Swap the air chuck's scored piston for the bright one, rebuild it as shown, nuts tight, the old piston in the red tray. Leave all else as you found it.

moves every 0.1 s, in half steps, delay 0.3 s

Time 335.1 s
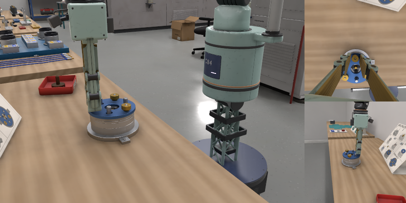C522 R461569431500600500466500594032e519421512

R500500500500422500500
R500500500500422500500
R500500500500422500500
R500500500500422500500
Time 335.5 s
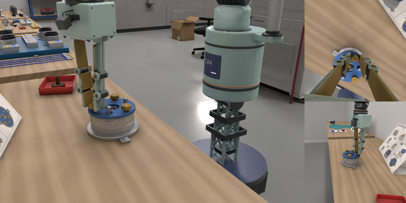C522 R461569431500600500418500558032e519420512

R500500500500422500500
R500500500500422500500
R500500500500420500500
R500500500500422500500
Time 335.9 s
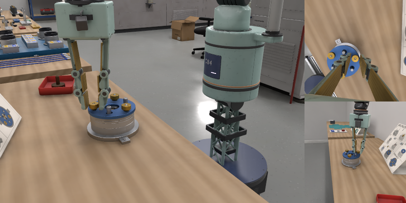C522 R461569431500600500400500501032e519420512

R500500500500422500500
R500500500500422500500
R500500500500422500500
R500500500500422500500
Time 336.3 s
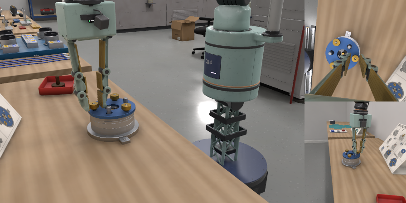C522 R461569431500600500418500443032e519421512

R500500500500422500500
R500500500500422500500
R500500500500422500500
R500502500500422500500
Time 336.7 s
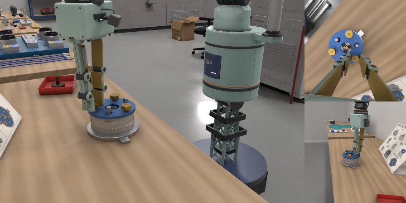C522 R461569431500600500465500406032e519421512

R500500500500424500484
R500500500500448500500
hold
R500500500500498500500
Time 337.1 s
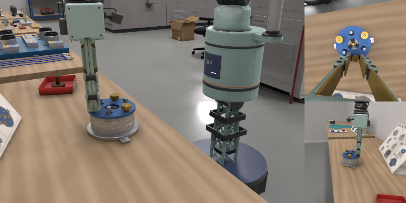C522 R461569431500600500517500401032e519421512

hold
hold
R500500500500500500492
hold
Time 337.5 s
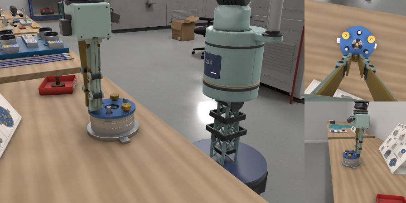C522 R461569431500600500546500411023e519421512

hold
R500500500500534500500
R500500500500568500500
R500500500500580500500
R500500500500578500500
R500500500500578500500
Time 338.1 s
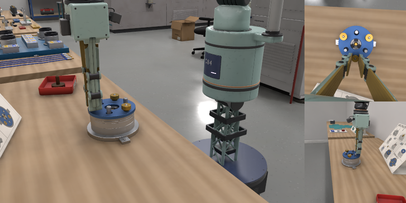C522 R461569431500600500530500404023e519421512

R500500500500578500500
R500500500500580500500
R500500500500578500500
R500500500500578500500
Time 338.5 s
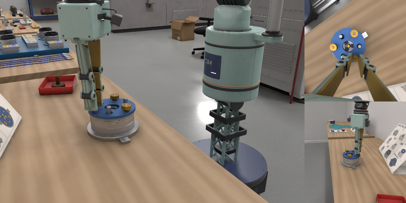C522 R461569431500600500470500405023e519421512

R500500500500578500500
R500500500500578500500
R500500500502578501500
R500500500502578501500
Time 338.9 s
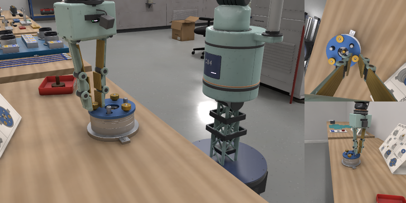C522 R461569431500600500420500439023e519421512

R500500500500578500500
R500500500497578501500
R500500500499580502500
R500500500502578501500
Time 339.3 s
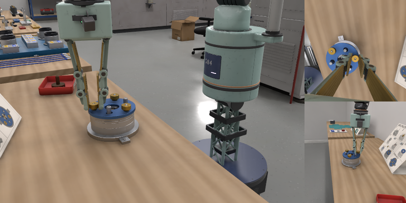C522 R461569431500600501400500495023e519421512

R500500500503578499500
R500500500500578500500
R500500500499578502500
R500500500500578500500
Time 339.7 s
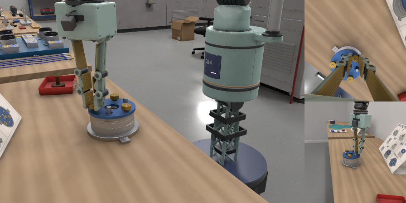C522 R461569431500600501415500553023e519421512

R500500500500578500500
R500500500500578500500
R500500500500578500500
R500500500500580500500
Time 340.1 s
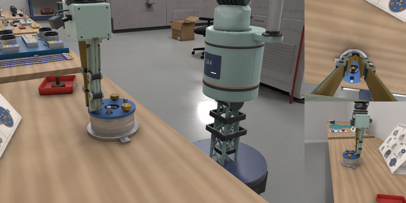C522 R461569431500600500461500592023e519421512

R500500500500578500500
R500500500500578500500
R500500500500578500500
R500500500500578500500
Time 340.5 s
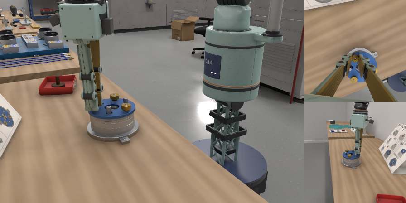C522 R461569431500600500521500598023e519421512

R500500500500578500500
R500500500500578500500
R500500500500578500500
R500500500500580500500
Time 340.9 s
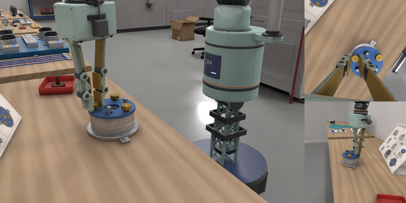C522 R461569431500600500573500568023e519421512

R500500500500578500500
R500500500500574500510
R500500500499548502500
R500500500500518500500
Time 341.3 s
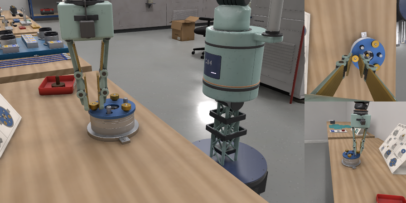C522 R461569431500600500599500514023e519421512

hold
R500500500500494500500
R500500500500468500500
R500500500500438500500
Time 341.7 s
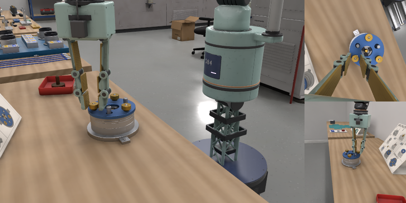C522 R461569431500600500599500484033e519421512

R500502500500424500500
R500500500500420500500
R500500500500420500500
R500500500500422500500
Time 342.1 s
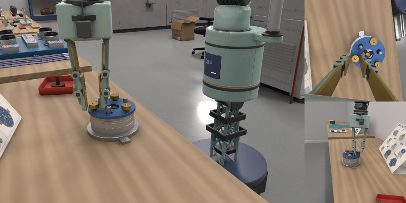C522 R461569431500600500599500516033e519421512

R500500500500422500500
R500500500500422500500
R500500500500422500500
R500498500500422500500
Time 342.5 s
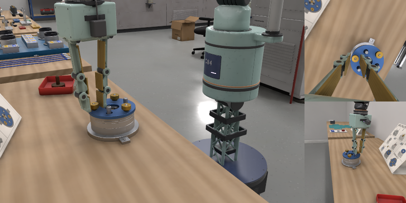C522 R461569431500600500571500570033e519421512

R500500500500422500500
R500500500500422500500
R500500500500422500500
R500500500500422500500
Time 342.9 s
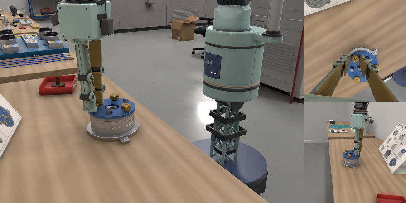C522 R461569431500600500518500598033e519421512

R500500500501422498500
R500500500501422498500
R500500500500422500500
R500500500500422500500
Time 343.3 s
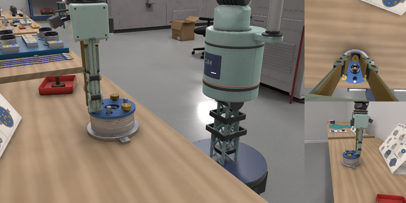C522 R461569431500600500459500591033e519421512

R500500500500422500500
R500500500500422500500
R500500500500422500500
R500500500500422500500
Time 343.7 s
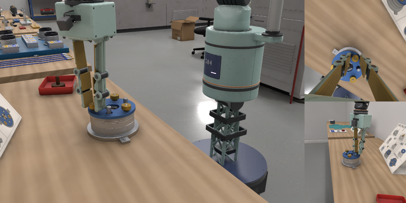C522 R461569431500600500414500551033e519421512

R500502500500422500500
R500500500500420500500
R500500500500422500500
R500500500500422500500
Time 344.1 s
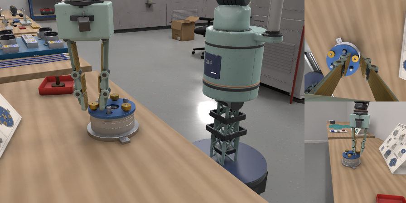C522 R461569431500600500400500501033e519421512

R500498500500422500500
R500500500500422500500
R500500500500422500500
R500500500500422500500
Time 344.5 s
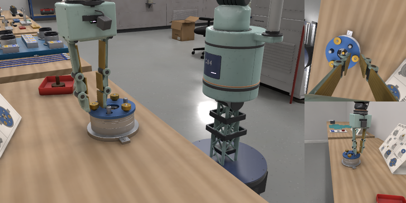C522 R461569431500600500422500437033e519421512

R500500500500422500500
R500500500500422500500
R500500500500422500500
R500500500501422498500
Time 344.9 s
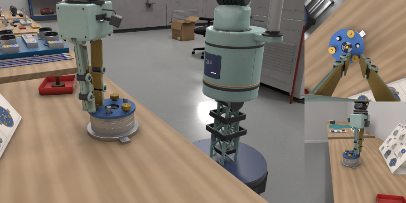C522 R461569431500600500472500404033e519421512

R500500500501424498500
R500500500498448499500
hold
R500500500500498500500
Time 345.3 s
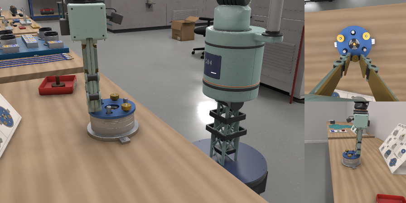C522 R461569431500600501524501403033e519421512

R500502500500502500483
hold
R499498502500500500500
hold
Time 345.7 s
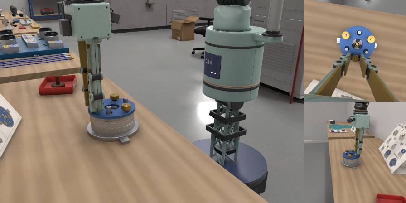C522 R461569431500600500546500411033e519421512

hold
hold
R500500500500500500492
hold
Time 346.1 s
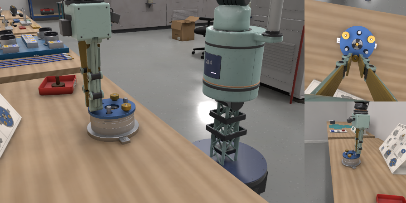C522 R461569431500600500546500411023e519421512

hold
R500500500500534500500
R500500500500568500500
R500500500500578500500
R500500500500578500500
R500500500500578500500
R500500500500578500500
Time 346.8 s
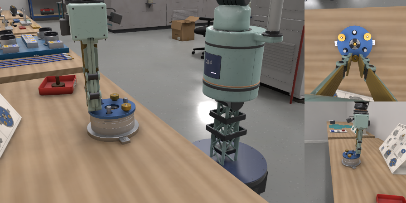C522 R461569431500600500522500402023e519421512

R500500500500578500500
R500500500500578500500
R500500500500578500500
R500500500500578500500
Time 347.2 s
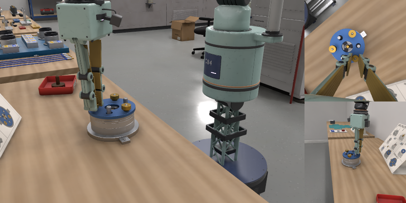C522 R461569431500600500470500405023e519421512

R500500500500578500500
R500500500500580500500
R500500500500580500500
R500500500500578500500
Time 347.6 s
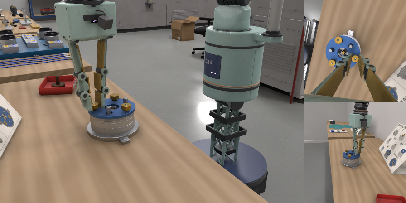C522 R461569431500600500421500439023e519421512

R500500500500578500500
R500500500500578500500
R500500500500578500500
R500500500500578500500
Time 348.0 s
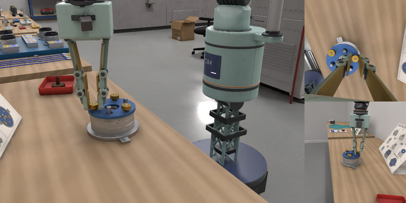C522 R461569431500600500400500503023e519421512

R500500500500578500500
R500500500500578500500
R500500500500580500500
R500500500500580500500
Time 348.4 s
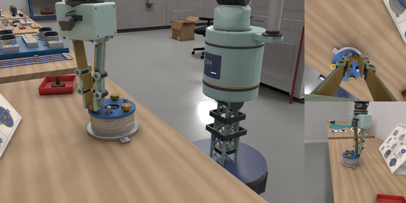C522 R461569431500600500420500560023e519421512

R500500500501578498500
R500500500501578498500
R500500500500578500500
R500500500501578503500
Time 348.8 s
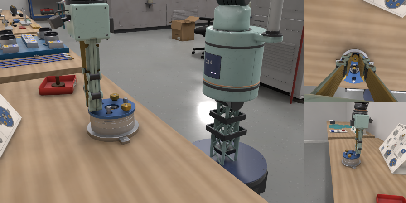C522 R461569431500600500462500592023e519421512

R500500500502578501500
R500500500500578500500
R500500500498578499500
R500500500498578499500
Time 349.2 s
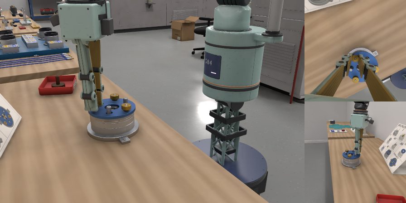C522 R461569431499600500528500596023e519421512

R500500500500578500500
R500500500500578500500
R500500500500578500500
R500500500500580500500
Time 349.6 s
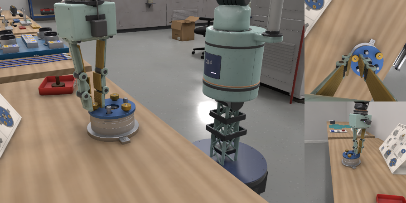C522 R461569431500600500578500563023e519421512

R500500500500576500510
R500500500500548500500
hold
R500500500500502500500
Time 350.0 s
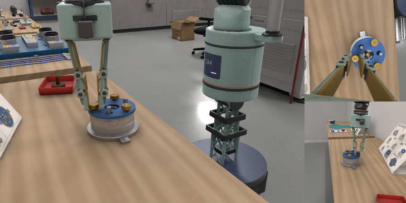C522 R461569431500600500600500506023e519421512

R500500500500496500500
R500500500500468500500
R500500500500438500500
R500500500500424500500
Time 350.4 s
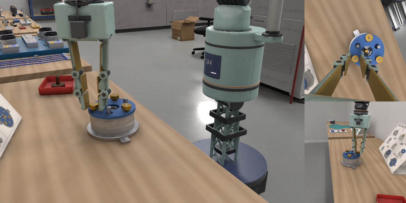C522 R461569431500600500599500485033e519421512

R500500500500420500500
R500500500500420500500
R500500500500422500500
R500500500500422500500
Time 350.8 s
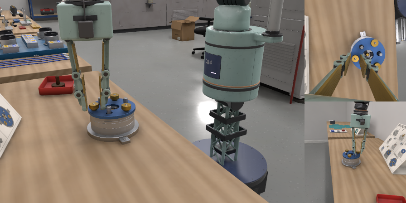C522 R461569431500600500597500524033e519421512

R500500500500422500500
R500500500500422500500
R500500500500422500500
R500500500500422500500
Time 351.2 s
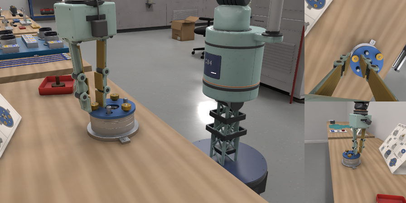C522 R461569431500600500566500575033e519421512

R500500500500422500500
R500500500500422500500
R500500500500422500500
R500500500500422500500
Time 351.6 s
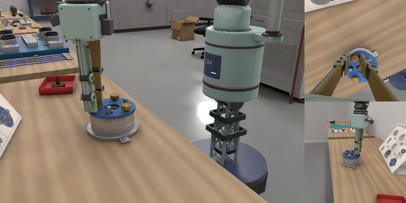C522 R461569431500600500511500599033e519421512

R500500500501422498500
R500500500500420500500
R500500500500420500500
R502500501500422500500
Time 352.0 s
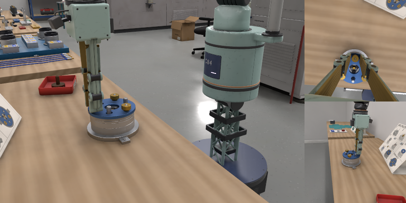C522 R461569431500600500452500588033e519421512

R500502500500422500500
R500500500500422500500
R500498500500422500500
R500500500500422500500
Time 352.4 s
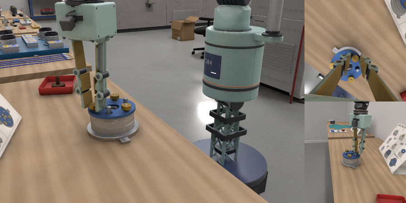C522 R461569431500600500410500544033e519421512

R500500500500422500500
R500500500500422500500
R500500500500422500500
R500500500500422500500
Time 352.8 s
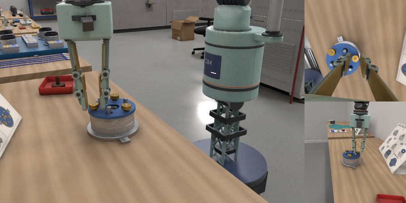C522 R461569431500600500400500493033e519421512

R500500500500422500500
R500500500500422500500
R500500500500422500500
R500500500500422500500
